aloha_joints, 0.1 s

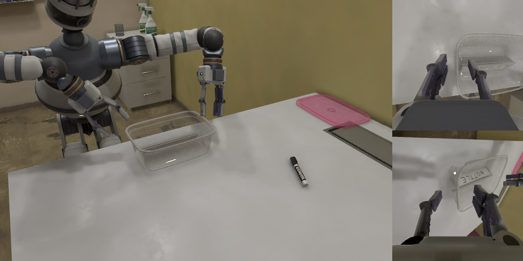R joints 139 32 76 119 -78 -43 87, 385 42 137, 17 59 -79, -2 81 59, 68. L joints 148 81 70 110 -79 -78 34, 431 353 131, 34 -20 -92, 4 -97 23, 46. Torso joints 374. Camera 1282 -108 625, -78 37 -51, 43 90 0
[2.579, 1.415, 1.220, 1.922, -1.387, -1.360, 0.587, 0.39, 2.424, 0.564, 1.319, 2.069, -1.356, -0.748, 1.527, 0.57, 0.374]

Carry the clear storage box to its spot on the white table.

[2.569, 1.412, 1.213, 1.923, -1.394, -1.343, 0.588, 0.39, 2.417, 0.548, 1.310, 2.063, -1.371, -0.737, 1.540, 0.57, 0.374]
